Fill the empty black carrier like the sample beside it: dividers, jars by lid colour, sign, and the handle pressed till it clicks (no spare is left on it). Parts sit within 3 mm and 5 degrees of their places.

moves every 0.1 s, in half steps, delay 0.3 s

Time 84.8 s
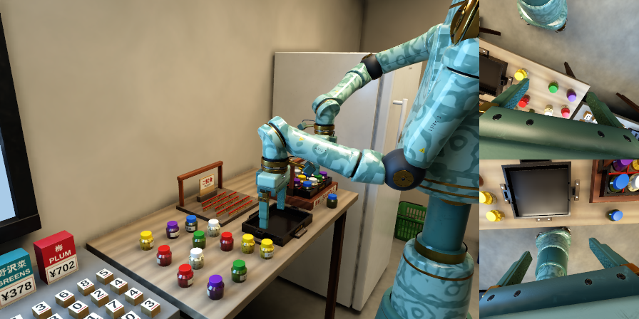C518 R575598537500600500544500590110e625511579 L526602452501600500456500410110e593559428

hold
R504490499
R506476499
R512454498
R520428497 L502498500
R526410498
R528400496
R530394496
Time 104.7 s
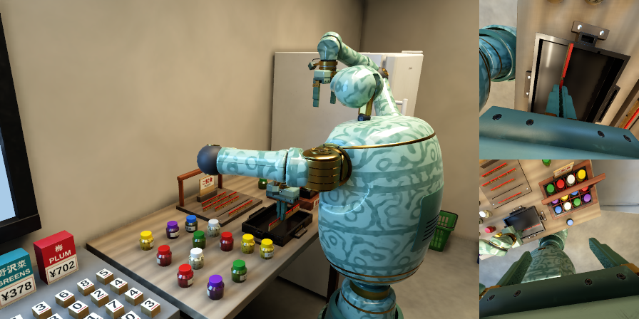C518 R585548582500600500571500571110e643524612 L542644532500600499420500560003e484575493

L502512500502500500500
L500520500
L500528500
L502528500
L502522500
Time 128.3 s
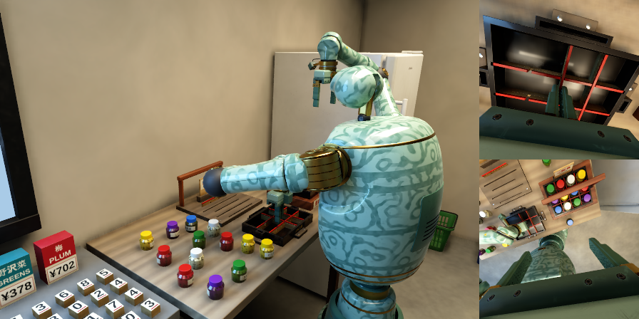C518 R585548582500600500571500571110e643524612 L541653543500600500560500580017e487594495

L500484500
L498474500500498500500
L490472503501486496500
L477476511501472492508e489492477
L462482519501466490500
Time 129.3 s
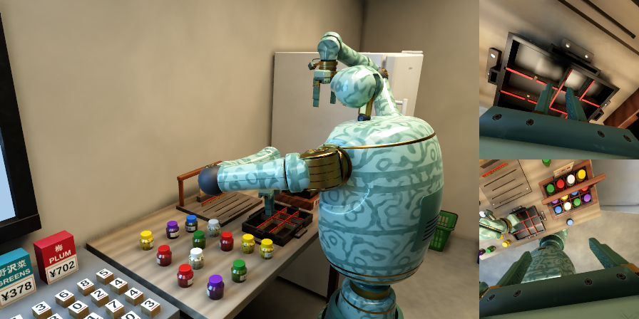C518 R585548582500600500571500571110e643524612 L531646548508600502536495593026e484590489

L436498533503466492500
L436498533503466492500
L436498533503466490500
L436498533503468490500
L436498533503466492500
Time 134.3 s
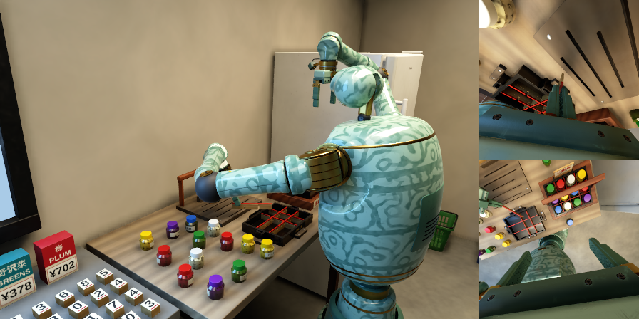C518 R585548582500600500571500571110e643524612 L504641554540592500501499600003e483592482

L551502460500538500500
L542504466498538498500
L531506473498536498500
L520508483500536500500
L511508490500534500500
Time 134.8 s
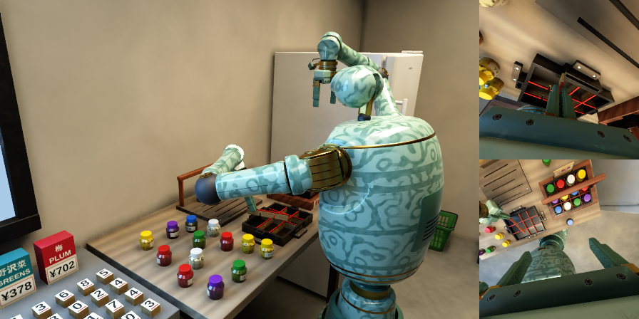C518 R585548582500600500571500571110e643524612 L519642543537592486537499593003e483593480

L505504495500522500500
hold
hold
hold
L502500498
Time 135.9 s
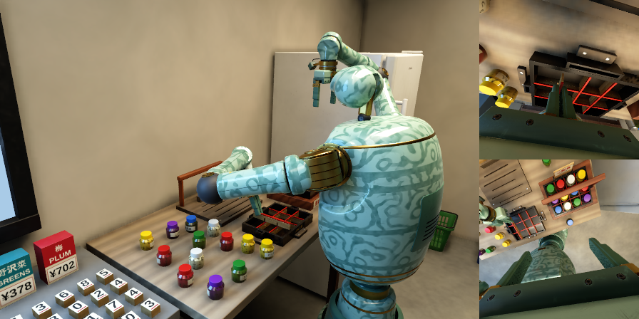C518 R585548582500600500571500571110e643524612 L523644539532591476560500580003e484594483

L502524500
L502524500
L500524498
L500514498
hold
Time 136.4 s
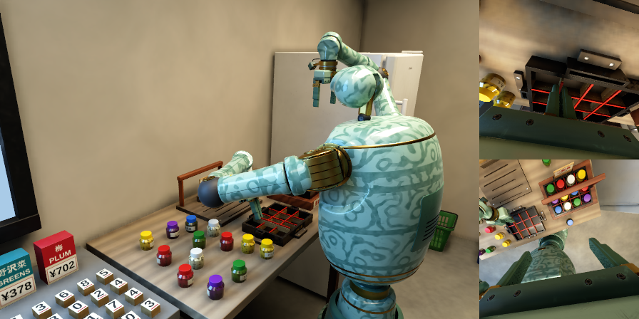C518 R585548582500600500571500571110e643524612 L523649539532592476560500580003e485597483

hold
L500500500500500500515
hold
hold
hold
L500496500
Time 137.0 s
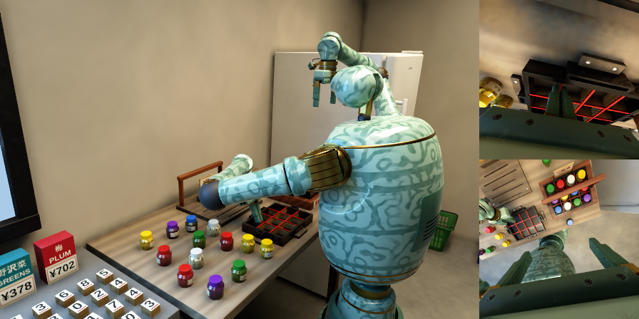C518 R585548582500600500571500571110e643524612 L523651539532592476560500580011e485599483

L500486500
L500472498500498500500
L498456484503492506500
L492448469506486511540
L483458440506482511540
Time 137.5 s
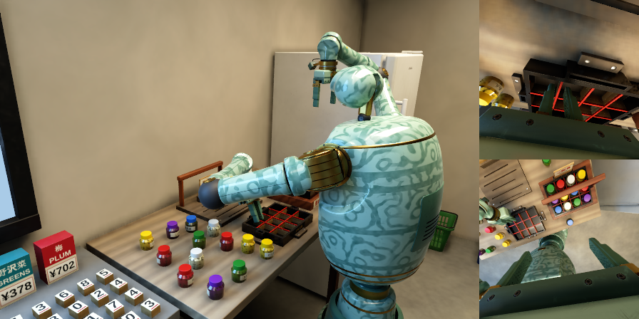C518 R585548582500600500571500571110e643524612 L523649539532592476560500580018e485598483

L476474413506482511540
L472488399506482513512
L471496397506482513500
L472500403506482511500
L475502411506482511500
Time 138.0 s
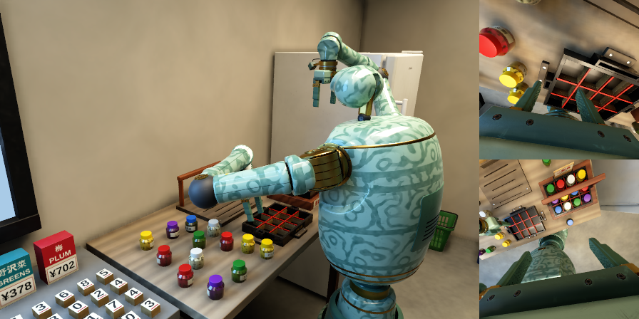C518 R585548582500600500571500571110e643524612 L518640524525596485548501588069e480590467

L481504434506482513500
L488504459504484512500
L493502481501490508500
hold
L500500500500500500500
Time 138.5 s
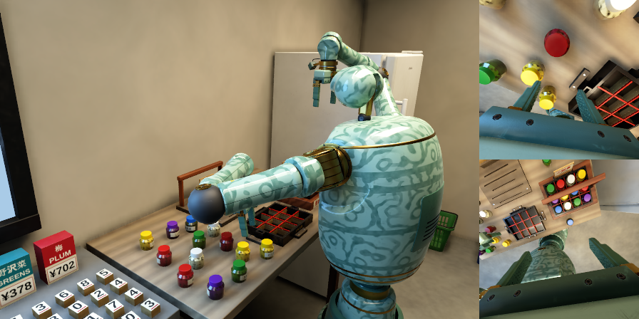C518 R585547582500600500571500571110e643524612 L512640502515599495532500595068e485584436

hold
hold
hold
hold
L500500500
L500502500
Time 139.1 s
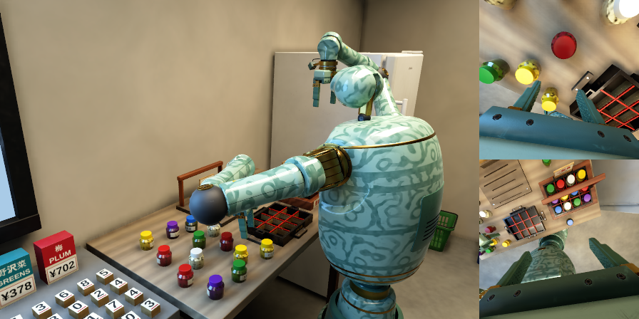C518 R585548582500600500571500571110e643524612 L511640500513599496529500596068e486583432

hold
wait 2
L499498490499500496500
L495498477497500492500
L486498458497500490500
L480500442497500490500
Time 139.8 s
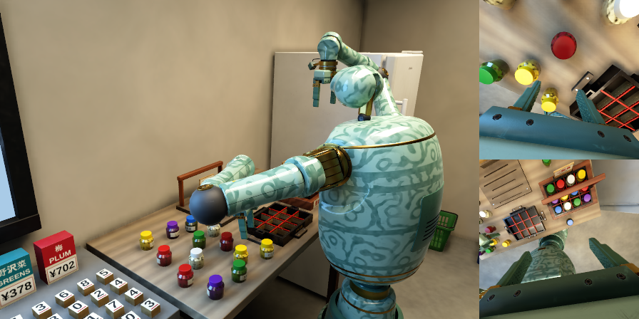C518 R585548582500600500571500571110e643524612 L511640500513599496529500596068e486583433

L481502438497500490500
L482506444497500490500
L489520463
L496532484499500496500
L499526496
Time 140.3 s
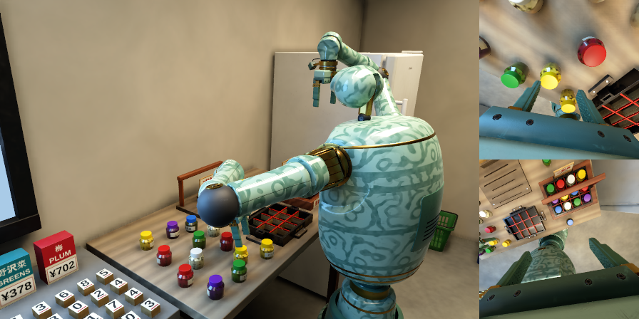C518 R585548582500600500571500571110e643524612 L506641487522597493529500596068e492578421

L500514500500500500460
L500506500
hold
hold
L500498500
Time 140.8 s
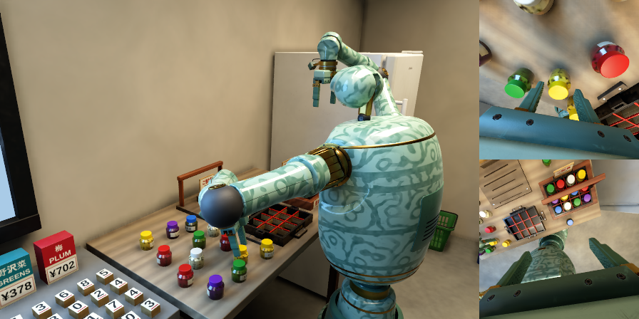C518 R585548582500600500571500571110e643524612 L505647484525597493529500596042e495577417

L500484500500494500492
L503466504500490500500
L508442517500490500500
L517428536500490500500
L529442563498488500500
L538466585500488500500
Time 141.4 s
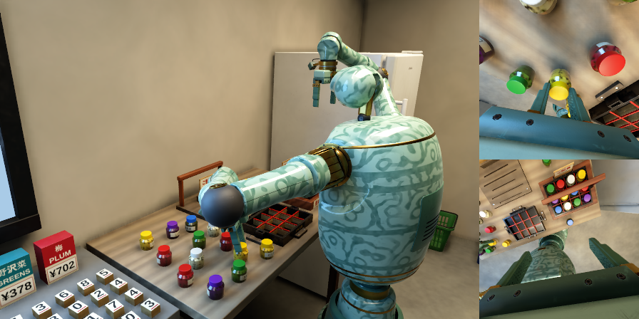C518 R585548582500600500571500571110e643524612 L505643484525597494525500597034e495576417

L544482599500488500500
L547494602500490498500e454528618
L549498604502488498500
L547498602502488500500
L547498602502488500500
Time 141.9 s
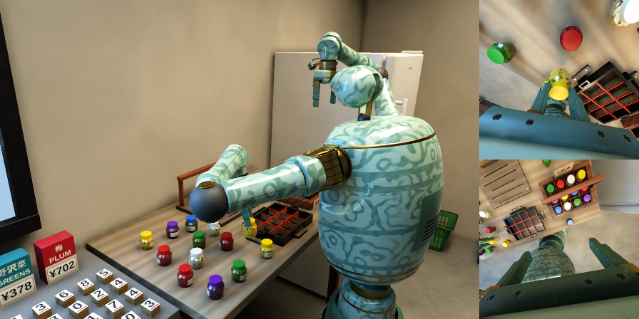C518 R585548582500600500571500571110e643524612 L513631502525597496515501599034e485582434

L547500602502488500500
L545500603502488500500
L545498603502488500500
L547500602502488500500
L546502600502488500500
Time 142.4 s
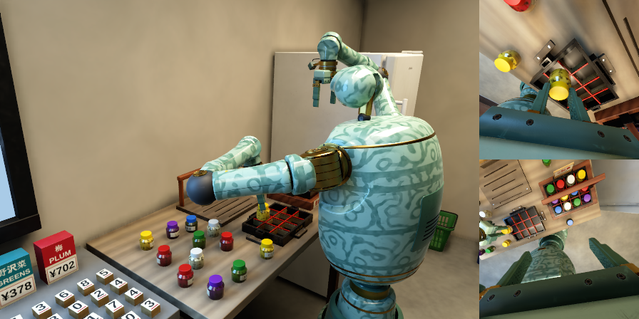C518 R585548582500600500571500571110e643524612 L526631531526597498504501600034e480586468

L542508597502488500500
L539516587502488500500
L525522561502488502500
L510526529502488502500
L503518510
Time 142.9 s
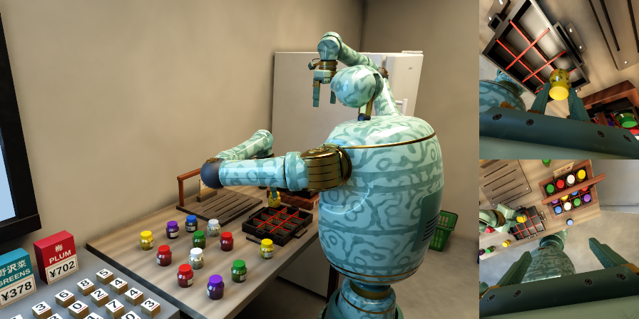C518 R585548582500600500571500571110e643524612 L539631558526597500494501600034e487587497

hold
hold
hold
L500504498502500498500
L500512498
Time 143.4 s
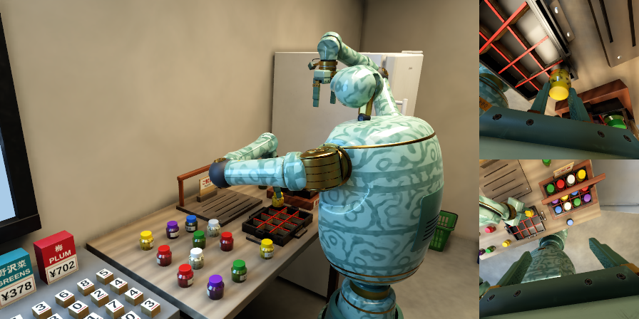C518 R585548582500600500571500571110e643524612 L542636567525597503486500599034e491589504

L500516498
L500518500
L500524500
L502528500e506526497
L502524498e506524497
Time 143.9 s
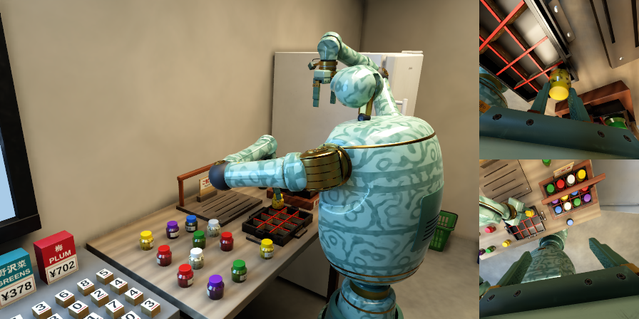C518 R585548582500600500571500571110e643524612 L542638567526596504486500599034e491592503

L500518498
L500508500
hold
hold
hold
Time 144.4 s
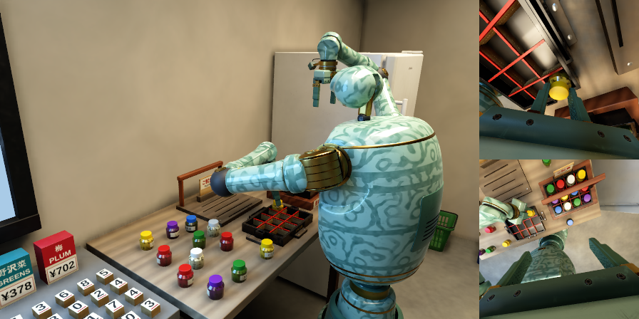C518 R585548582500600500571500571110e643524612 L542645567526596504486500599034e492597502

L500500498500500500512
hold
hold
hold
L502492500
L502478500
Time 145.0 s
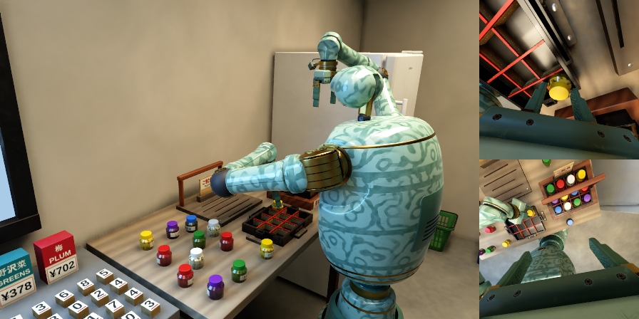C518 R585548582500600500571500571110e643524612 L542645567526596504486500599046e492597502

L492472489500500502500
L473478467499500506500
L458488445497500508522
L443494427499500508500
L436498416499500508500
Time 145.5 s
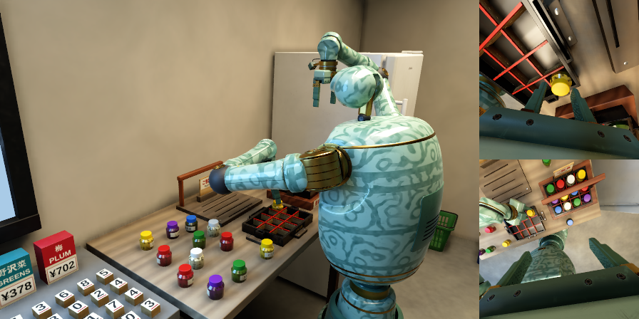C518 R585548582500600500571500571110e643524612 L541641565525597504486500599046e491594502

L435498412497500508500
L435500414497500508500
L433500414497500508500
L433500412497500508500
L433500412497500510500
